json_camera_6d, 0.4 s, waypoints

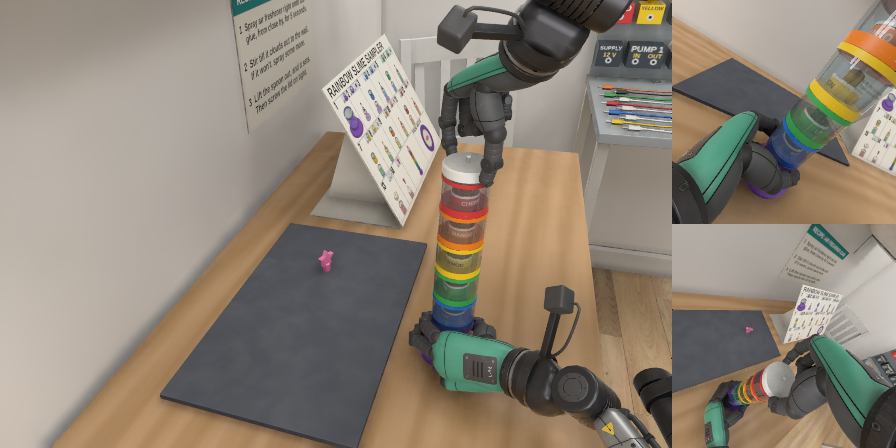R 148 -70 600, 3 84 53, -36 -49 79, 34, tips 14 13 124, 15 78 125, 7 45 62, -10 43 56, -22 41 51. L 156 138 749, -1 -19 98, 100 -6 -1, 39, tips 15 -16 124, 24 -68 125, 7 -72 124, -10 -44 55, -22 -42 51. Base. Camera 558, -4 -85 -53
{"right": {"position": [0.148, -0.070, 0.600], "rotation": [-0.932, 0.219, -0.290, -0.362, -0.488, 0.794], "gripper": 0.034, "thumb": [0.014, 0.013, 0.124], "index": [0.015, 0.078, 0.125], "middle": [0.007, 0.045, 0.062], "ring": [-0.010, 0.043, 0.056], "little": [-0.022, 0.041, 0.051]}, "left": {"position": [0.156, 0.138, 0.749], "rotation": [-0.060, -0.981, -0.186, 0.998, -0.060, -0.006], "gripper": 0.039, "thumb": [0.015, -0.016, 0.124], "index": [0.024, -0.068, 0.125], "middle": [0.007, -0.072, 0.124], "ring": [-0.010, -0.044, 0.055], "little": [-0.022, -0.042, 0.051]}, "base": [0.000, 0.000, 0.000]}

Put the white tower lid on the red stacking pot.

{"right": {"position": [0.147, -0.069, 0.602], "rotation": [-0.999, 0.037, 0.014, -0.008, -0.535, 0.845], "gripper": 0.018, "thumb": [0.016, 0.033, 0.122], "index": [0.017, 0.059, 0.122], "middle": [0.007, 0.045, 0.062], "ring": [-0.010, 0.043, 0.056], "little": [-0.021, 0.041, 0.051]}, "left": {"position": [0.156, 0.137, 0.750], "rotation": [-0.068, -0.980, -0.186, 0.998, -0.068, -0.010], "gripper": 0.024, "thumb": [0.018, -0.052, 0.114], "index": [0.021, -0.052, 0.120], "middle": [0.005, -0.056, 0.119], "ring": [-0.010, -0.044, 0.055], "little": [-0.022, -0.042, 0.051]}, "base": [0.001, 0.000, 0.000]}
